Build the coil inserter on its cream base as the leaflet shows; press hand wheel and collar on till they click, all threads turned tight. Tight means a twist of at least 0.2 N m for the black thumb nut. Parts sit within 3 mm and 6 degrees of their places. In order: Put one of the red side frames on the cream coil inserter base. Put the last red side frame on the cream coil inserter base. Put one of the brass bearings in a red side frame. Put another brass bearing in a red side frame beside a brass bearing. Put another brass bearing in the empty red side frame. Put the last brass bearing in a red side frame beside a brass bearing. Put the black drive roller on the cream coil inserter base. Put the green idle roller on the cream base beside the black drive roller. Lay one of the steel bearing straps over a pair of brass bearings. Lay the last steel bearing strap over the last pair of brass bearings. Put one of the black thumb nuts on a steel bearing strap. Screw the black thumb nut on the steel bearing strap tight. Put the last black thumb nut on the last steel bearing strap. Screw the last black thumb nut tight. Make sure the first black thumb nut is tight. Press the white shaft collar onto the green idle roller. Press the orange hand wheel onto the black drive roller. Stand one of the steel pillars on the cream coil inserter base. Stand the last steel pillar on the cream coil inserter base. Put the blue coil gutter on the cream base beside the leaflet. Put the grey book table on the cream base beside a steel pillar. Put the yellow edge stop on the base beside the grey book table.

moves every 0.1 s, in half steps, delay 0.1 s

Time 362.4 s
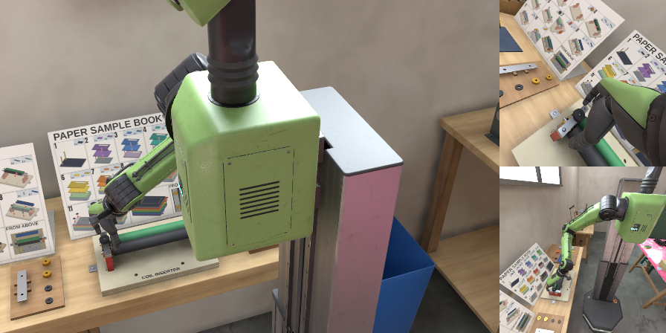C535 R407738505500600499428500569049t514501623i515587626m507544573r490540565e482655519

R520500482500484496500
R524500491498502496500
R529498500500506496500
R531498501500506496500
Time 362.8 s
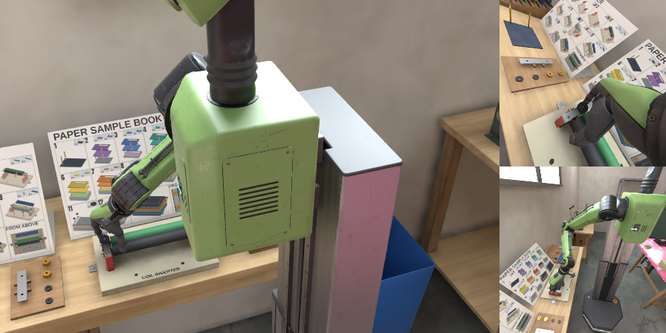C535 R411738502503600500420503560045t515506624i515589626m507544574r490540566e484651521

R529498495498506496500i500496500
R524500486i500494500
R518498478496502497500i501493500
R509498472497498499500i501493500
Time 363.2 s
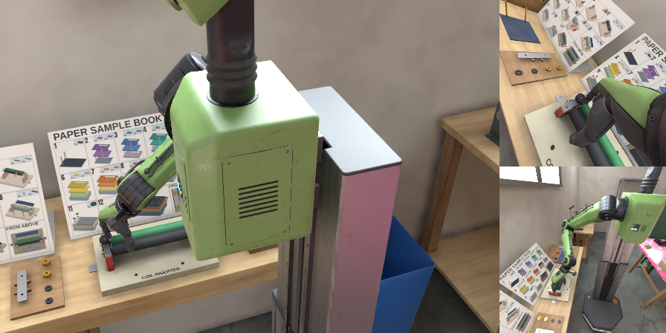C535 R416737501506600499423505563046t515506624i514591625m507544574r490540566e485650522

R499498470497494499500i502493500
R486500471498492501500
R477500480499490503500i503500500
R475502494
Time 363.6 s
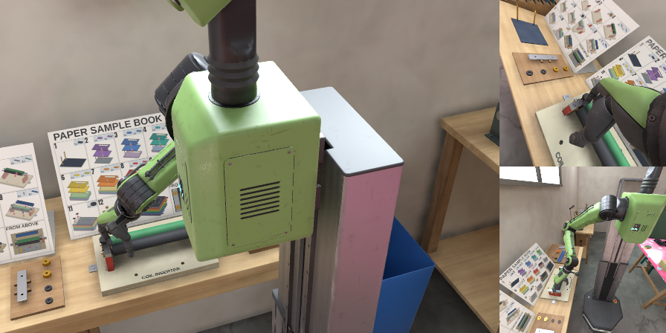C535 R416737495506600498420506560042t515506624i515582625m507544574r490540566e487653520

R476502505500496504500i501504500
R477502513502500504500i500505501
R484502521502502504500i499506501
R492502526503504501500i498508500
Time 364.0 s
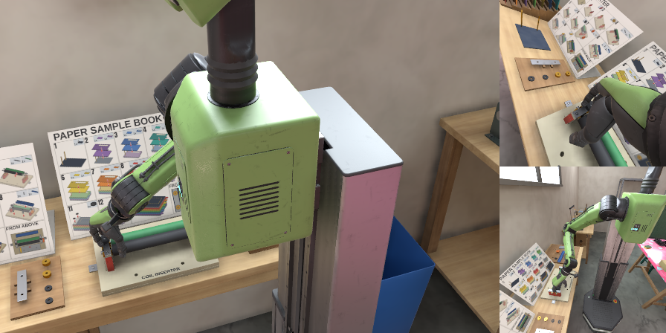C535 R411737496504600498419504558041t515506624i517582626m507544574r490540566e486655519

R501502530503504501500i498507499
R514502529504506498500i497506499
R524500522501508497500
R528498507501508497500i497499500
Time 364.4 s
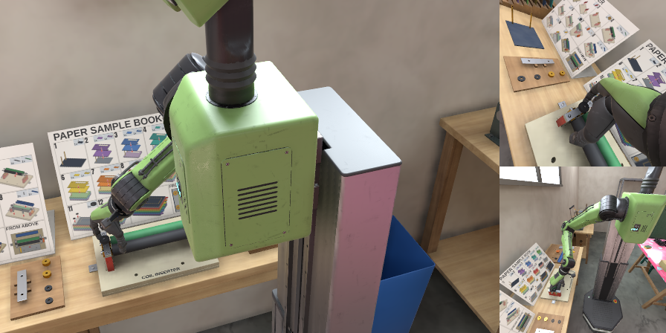C535 R411738501504600500420503560046t515506624i516592625m507544574r490540566e484652521

R527498496500506496500i498497500
R522498485498504496500i499496500
R516498479
R508500474497498499500i502496501
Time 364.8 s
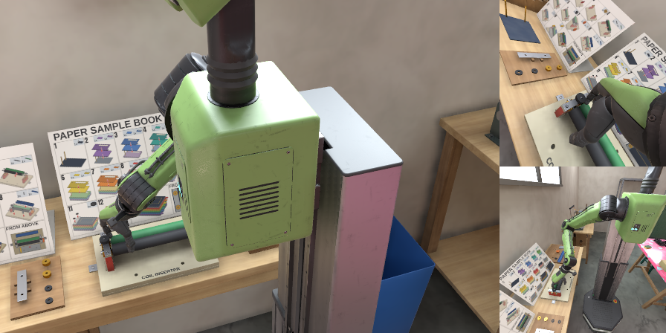C535 R416737500506600499423505563046t515506624i513590625m507544574r490540566e486650522

R498500472497494499500i502496501
R488500475498490501500i503496501
R476500478499490503500
R472502491499492503500i503502500
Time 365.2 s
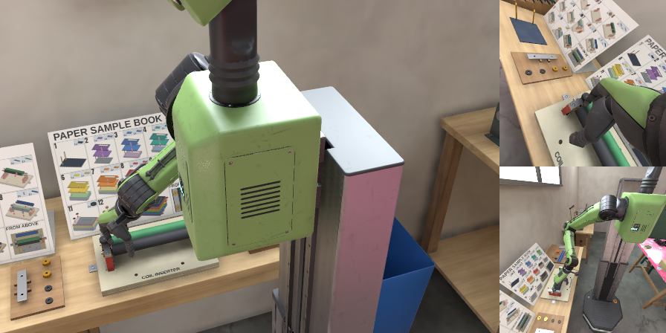C535 R416737496506600498420506560042t515506624i514583626m507544574r490540566e487653520

R472504502500494504500i503505500
R476504514502498504500i502507500
R483502524502502504500i500508500
R492500526503504501500i499506500
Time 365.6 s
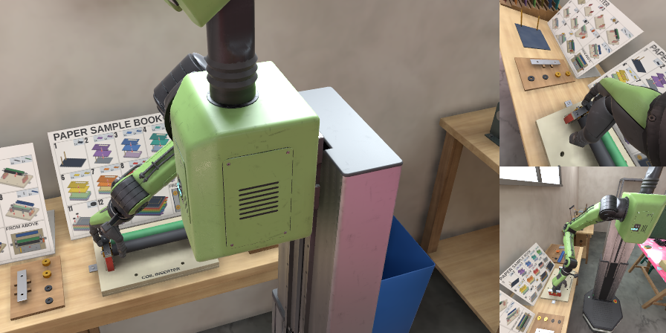C535 R411737496504600498419505558042t515506624i517584626m507544574r490540566e486655519

R502502528503504501500i499506499
R513502527504506498500
R521500521501506497500i498501499
R526498508501506497500i498498500
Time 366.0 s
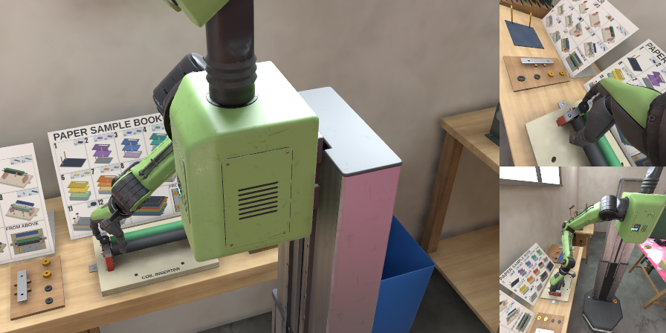C535 R411738501504600500420503561046t515506624i517592625m507544574r490540566e484652521

R527498496498506496500i497496500
R524498484i498494501
R516498477498502496500i499494501
R507498472497496499500i500493501
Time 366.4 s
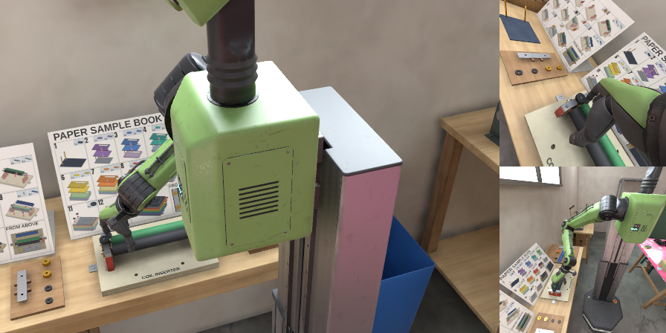C535 R416737501506600499423506563047t515506624i513592625m507544574r490540566e486650522

R498498472497492499500i502493501
R488500475498490501500i503494501
R477500480499492503500
R473502491499494503500i502501500
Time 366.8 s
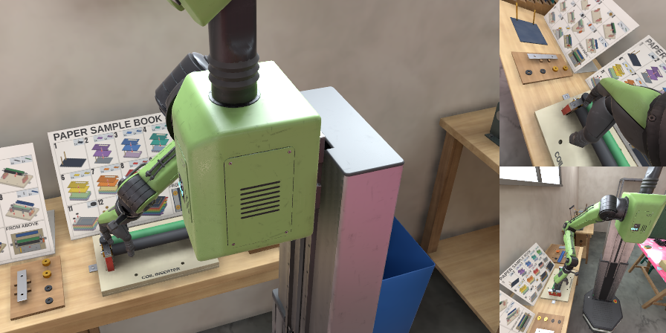C535 R416737496506600498420506560041t515506624i514582626m507544574r490540566e487652520

R472502502500496504500i502504500
R476502514502498504500i501506500
R482502522504500503500i500509500
R491502527503502501500i499510499
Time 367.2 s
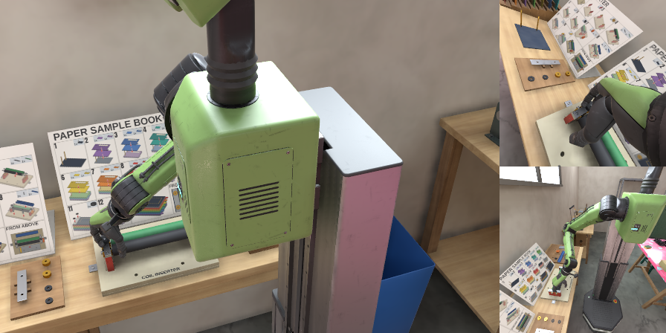C535 R411737496504600498419504558040t515506624i517580626m507544574r490540566e486654519

R501502530503504501500i498510499
R515502531504508498500i498509499
R522500523501508497500i497504499
R528498507501506497500i497500500
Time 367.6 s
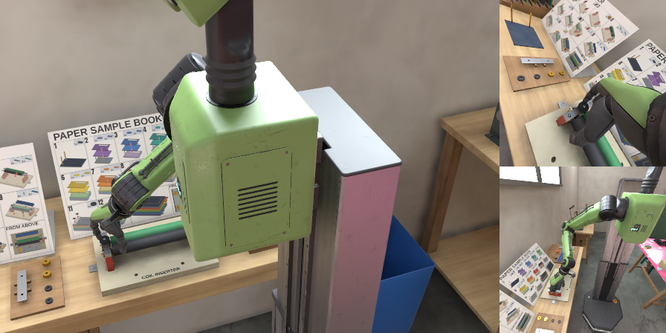C535 R412738501504600500421503561046t515506624i516592625m507544574r490540566e484652521

R526498494500506496500i498498500
R521498483498504496500i500496500
R514498478i501495500
R506498475497496499500i502493501
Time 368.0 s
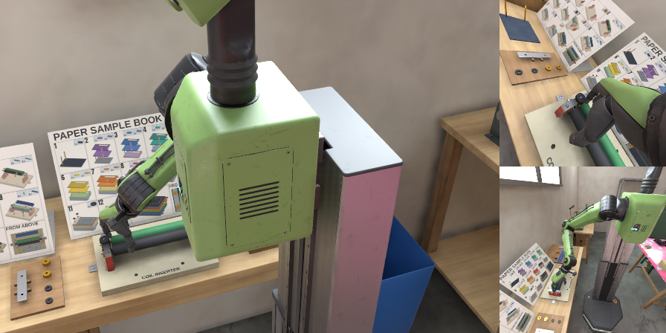C535 R416737500506600499423505563047t515506624i513593624m507544574r490540566e486650522

R498498472497492499500i502493501
R487498473498490501500i503494501
R477500475497490504500
R471502490499492503500i503501501
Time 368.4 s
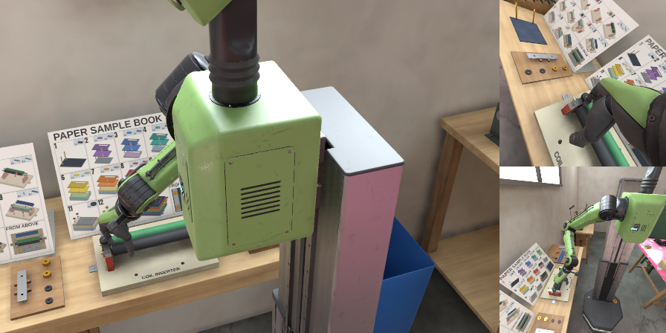C535 R416737496506600498420506560042t515506624i514582625m507544574r490540566e487653520

R472504502502496504500i502503501
R478502515i501505500
R484502523502502504500i499506500
R492500526
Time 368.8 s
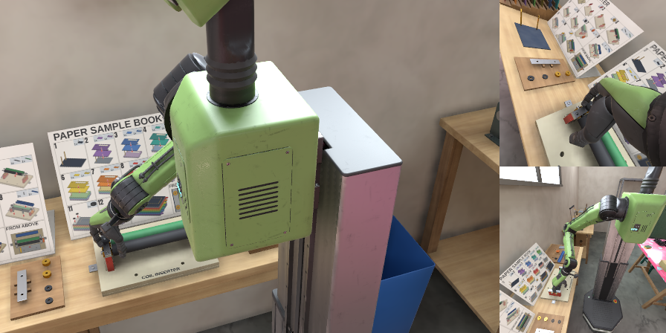C535 R411738497504600498419504558041t515506624i518582626m507544574r490540566e486655519

R500500527503504501500i498507499
R504502522i498505499
Ri498502499
Ri497500499
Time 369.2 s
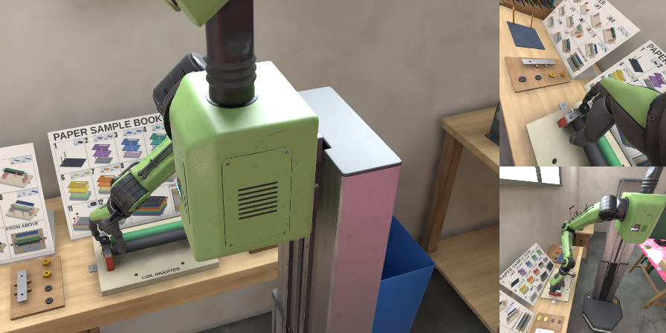C535 R410738500503600499419503559045t515506624i517590625m507544574r490540566e484652521

R502498499i498498500
R502498499i499497500
R511498504502504499500i500496501
R521496508501506497500
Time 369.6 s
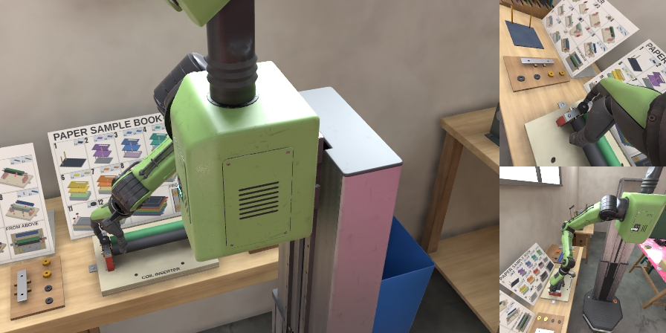C535 R411738501503600500420503560046t515506624i515590625m507544574r490540566e484652521

R529496504501506497500i500495501
R529496495498506496500i500493500
R524498484i500492500
R516498477496502497500
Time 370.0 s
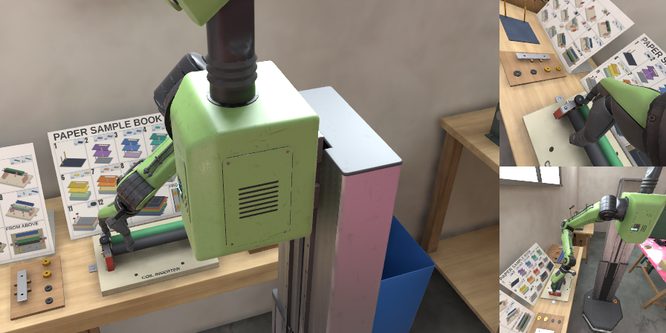C535 R416737501506600499423505563045t515506624i514589625m507544574r490540566e485649522

R507498472497498499500i501496500
R499500474497494499500
R490500478498492501500i501502500
R482502486499490503500i500503500
